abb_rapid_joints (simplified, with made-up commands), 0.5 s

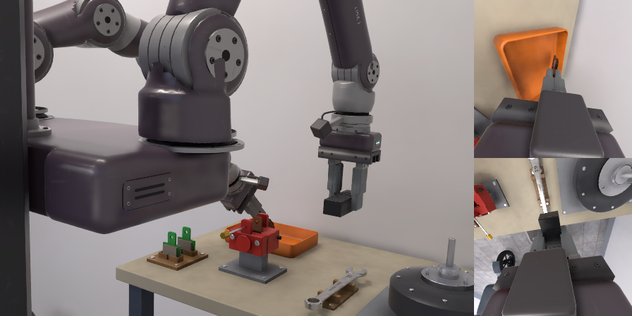R joints 10 17 38 96 1 28 -12, 415 -250 211, 1 1 -100, 1 -100 -1, 31. L joints -10 67 26 61 -1 -20 91, 663 82 75, 71 -13 -70, 69 -12 72, 4. Torso joints 822. Base. Camera -443 -603 427, 81 56 -16, 57 -82 4
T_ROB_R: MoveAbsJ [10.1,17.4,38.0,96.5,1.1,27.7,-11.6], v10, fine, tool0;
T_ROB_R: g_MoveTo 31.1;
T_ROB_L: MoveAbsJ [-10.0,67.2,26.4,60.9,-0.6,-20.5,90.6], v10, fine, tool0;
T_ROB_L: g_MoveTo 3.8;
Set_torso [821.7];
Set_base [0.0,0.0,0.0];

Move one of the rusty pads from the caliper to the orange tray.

T_ROB_R: MoveAbsJ [10.1,18.3,35.1,98.6,1.1,27.6,-11.6], v30, fine, tool0;
T_ROB_R: g_MoveTo 0.1;
T_ROB_L: MoveAbsJ [-9.8,62.5,55.8,26.3,-1.7,-10.6,91.7], v300, fine, tool0;
T_ROB_L: g_MoveTo 0.0;
Set_torso [817.8];
